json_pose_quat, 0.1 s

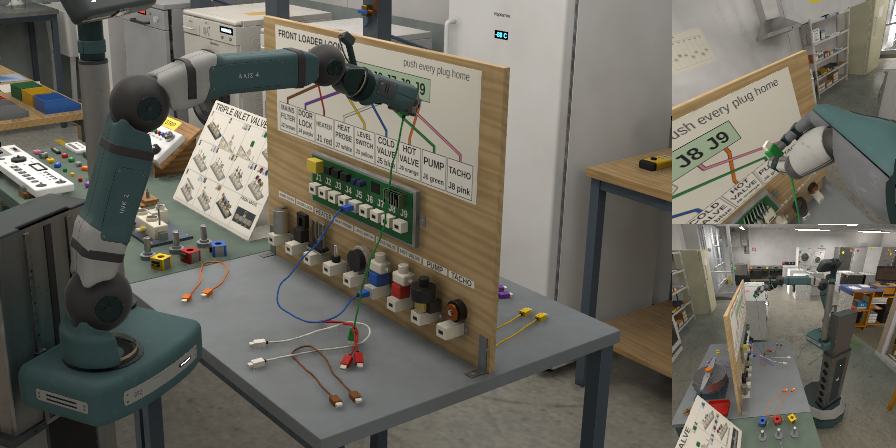R 366 583 543, -18 81 -56, 98 16 -9, 4, tips 16 33 124, 17 60 126, 6 45 63. Base. Camera 1172 -1227 995, -44 83 -33, 88 47 -1
{"arm": {"position": [0.366, 0.583, 0.543], "rotation": [0.382, -0.587, -0.660, -0.272], "gripper": 0.004, "thumb": [0.016, 0.033, 0.124], "index": [0.017, 0.060, 0.126], "middle": [0.006, 0.045, 0.063]}, "base": [0.000, 0.000, 0.000]}

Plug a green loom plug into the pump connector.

{"arm": {"position": [0.375, 0.571, 0.584], "rotation": [0.379, -0.593, -0.655, -0.275], "gripper": 0.000, "thumb": [0.019, 0.052, 0.118], "index": [0.019, 0.041, 0.119]}}
